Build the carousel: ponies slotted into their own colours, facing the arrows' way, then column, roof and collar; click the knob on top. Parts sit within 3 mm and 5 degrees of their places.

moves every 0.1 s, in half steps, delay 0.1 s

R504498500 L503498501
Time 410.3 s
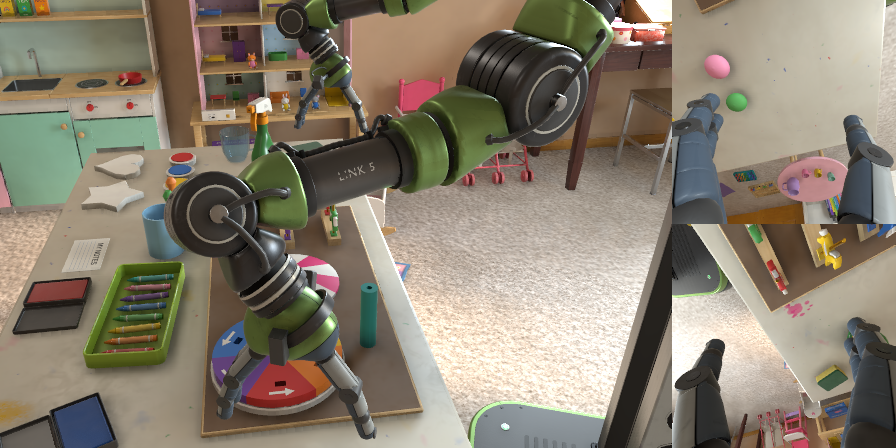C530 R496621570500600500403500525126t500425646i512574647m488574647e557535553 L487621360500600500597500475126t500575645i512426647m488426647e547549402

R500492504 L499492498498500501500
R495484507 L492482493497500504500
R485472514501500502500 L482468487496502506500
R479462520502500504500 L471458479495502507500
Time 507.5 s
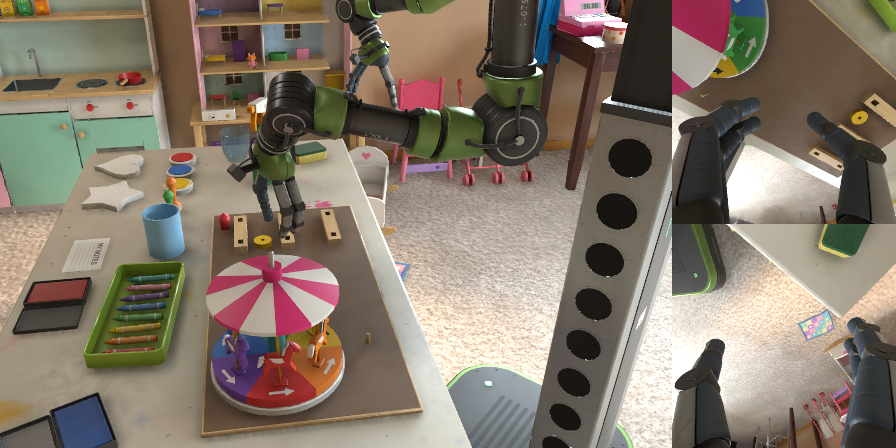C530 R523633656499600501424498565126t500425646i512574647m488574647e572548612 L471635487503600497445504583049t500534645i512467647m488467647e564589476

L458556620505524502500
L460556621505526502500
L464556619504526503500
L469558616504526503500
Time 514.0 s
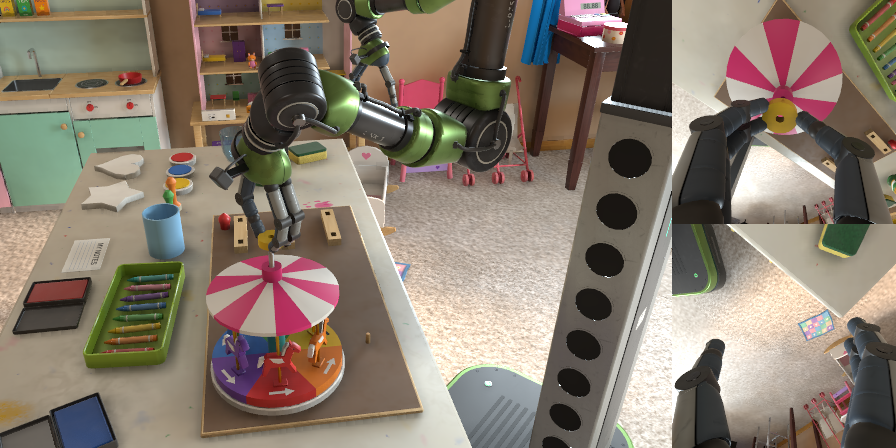C530 R523633656499600501424498565126t500425646i512574647m488574647e572548612 L474613436502600498429503571028t500521645i512476647m488475647e550588471

hold
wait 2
L500502500
L498506501
L498510501
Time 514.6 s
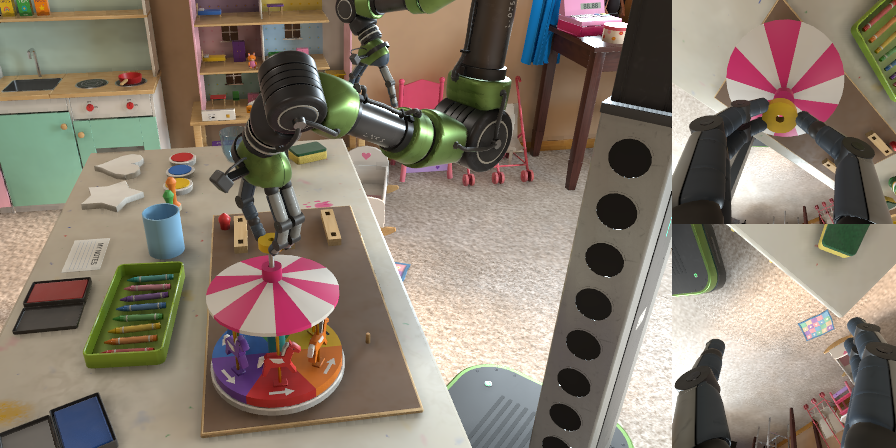C530 R523633656499600501424498565126t500425646i512574647m488574647e572548612 L474614436502600498429503571028t500521645i512476647m488475647e550589471

L501510502
L503510501t500486495m500515495
L504510500
L502512499
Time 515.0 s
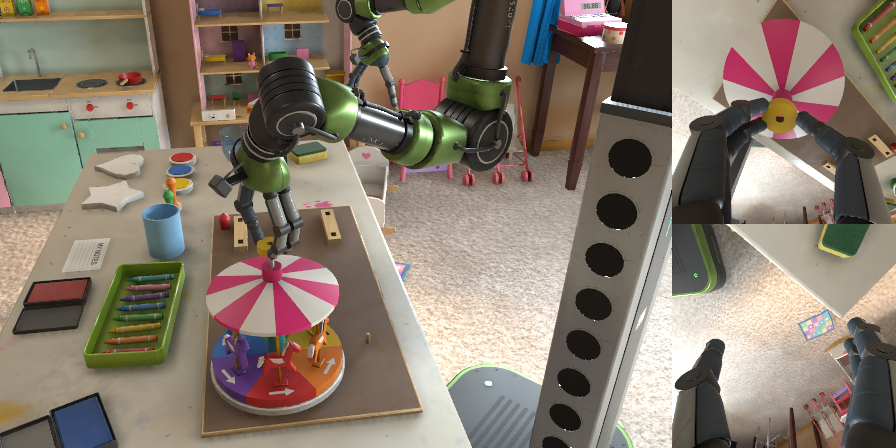C530 R523633656499600501424498565126t500425646i512574647m488574647e572548612 L473616436502600498429503571028t500521645i512476647m488476647e551589472

L502514499
L502512499
hold
hold
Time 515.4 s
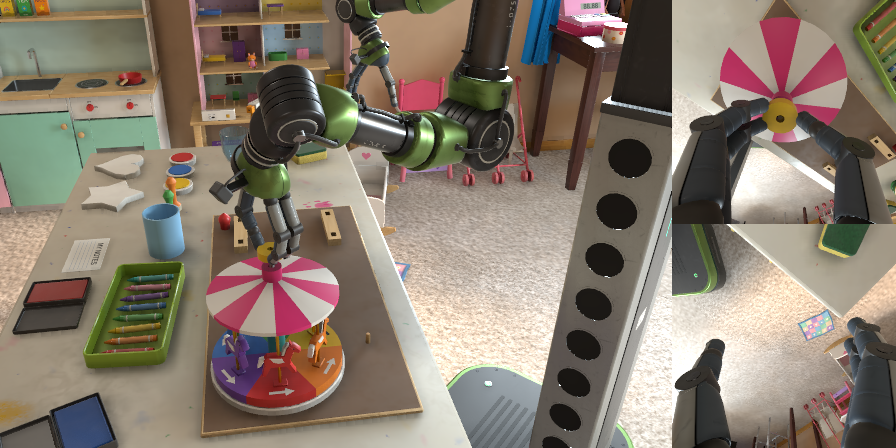C530 R523633656499600501424498565126t500425646i512574647m488574647e572548612 L473618436502600498429503571028t500521645i512476647m488476646e551589472

hold
L503510501
L503520501
L503524501
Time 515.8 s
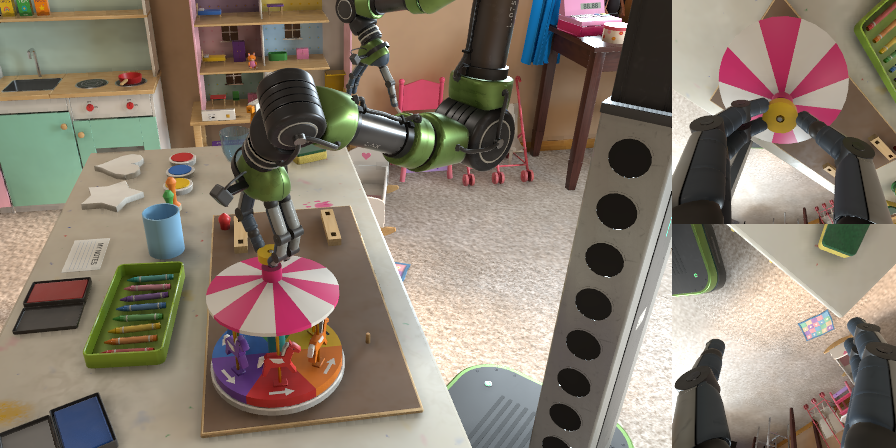C530 R523633656499600501424498565126t500425646i512574647m488574647e572548612 L473620436502600498429503571028t500521645i512476647m488476646e552589472

L502518499
hold
hold
L504500498
